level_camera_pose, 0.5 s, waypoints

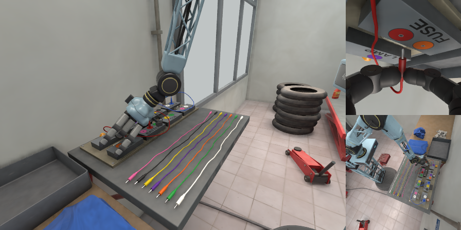R -228 302 558, -74 67 -5, 7 0 -100, 2, tips 0 -15 158, 30 96 176, 0 10 160, -30 95 176. Base. Camera 378, -2 39 92, 100 5 0
R443575390426567495507500400002t500500500i500500500m500500500r500500500 B500500500

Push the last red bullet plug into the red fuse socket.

R445579390426567494508500400000t500511493m500482488
